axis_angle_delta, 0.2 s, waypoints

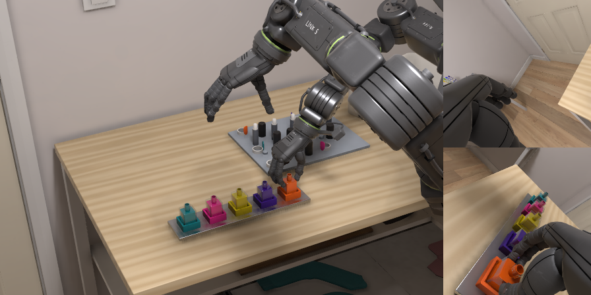R 452 -131 53, 0 0 -100, 70 72 0, 27, tips 12 18 104, 20 57 105, 5 58 105, -9 36 47, -18 35 42. L 433 216 412, 0 0 -100, -93 -38 0, 81, tips 13 10 103, 18 -89 104, 3 -90 105, -11 -90 102, -24 -88 86. Base. Camera 34 1256 993, 33 -80 -51, -93 -36 -4

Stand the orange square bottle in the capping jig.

right position: 0.0 0.0 -0.2; rotation: 0.39 -0.91 -0.13 0.1; gripper: 1.2; thumb: 0.1 1.2 -0.2; index: -0.1 -0.7 -0.2; middle: 0.0 -0.5 -0.2; ring: 0.0 -0.1 0.0; little: 0.0 0.0 0.0
